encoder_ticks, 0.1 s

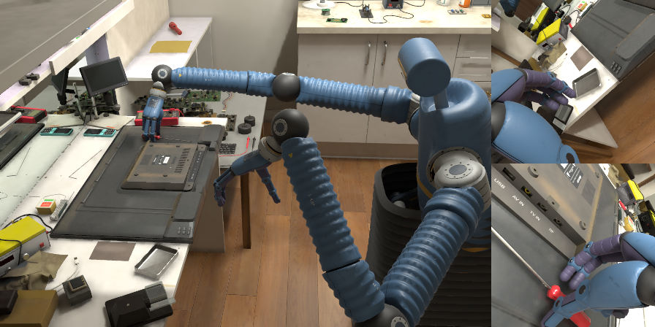R joints 110 19 -77 30 -69 79 107, 1089 -235 48, 14 -2 -99, 17 98 0, 44, tips 15 12 144, 24 71 142, 6 71 142, -9 32 71. L joints 86 60 -25 120 71 -109 41, 650 407 223, 0 0 -100, -100 0 0, 116, tips 15 27 139, 23 -111 142, 6 -111 142, -10 -112 137. Torso joints 118. Camera 533 1428 952, 10 -85 -52, -99 -10 -3
3303,2262,1174,2386,1268,2943,3262,44,15,12,144,24,71,142,6,71,142,-9,32,71,3022,2731,1759,3409,2853,803,2509,116,15,27,139,23,-111,142,6,-111,142,-10,-112,137,118

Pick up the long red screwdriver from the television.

3299,2265,1174,2392,1268,2939,3263,44,15,11,144,24,71,142,6,71,142,-9,31,70,3022,2730,1758,3409,2852,803,2509,116,15,27,139,23,-111,142,6,-111,142,-10,-112,137,118
